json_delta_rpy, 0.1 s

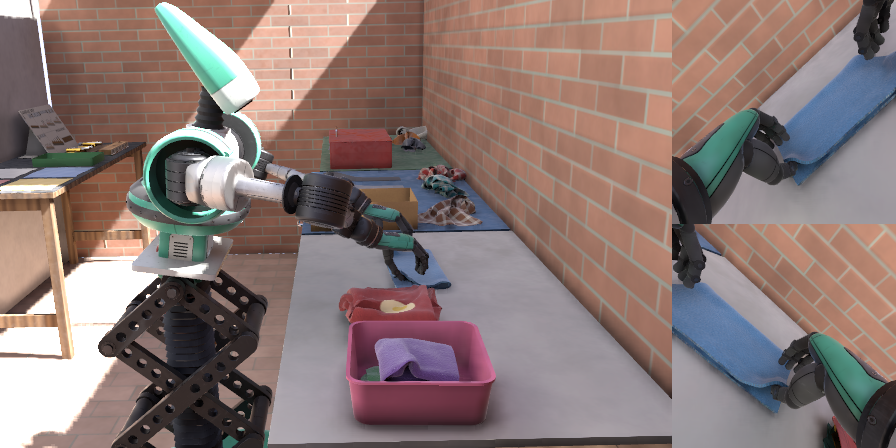R 525 25 40, 33 9 -94, 91 22 34, 32, tips 15 23 124, 21 71 125, 4 71 125, -13 71 122, -27 73 109. L 515 252 37, 31 -7 -95, -93 20 -32, 33, tips 15 -23 124, 21 -71 125, 4 -71 125, -12 -71 121, -27 -73 109. Base. Camera 348 -1544 600, 0 96 -27, 100 0 -2

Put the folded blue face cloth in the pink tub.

{"right": {"position": {"x": -2.4, "y": -0.1, "z": 7.1}, "rotation": {"roll": -0.2, "pitch": 1.1, "yaw": 0.0}}, "left": {"position": {"x": -2.0, "y": -0.2, "z": 7.4}, "rotation": {"roll": 0.3, "pitch": 1.0, "yaw": 0.0}}}
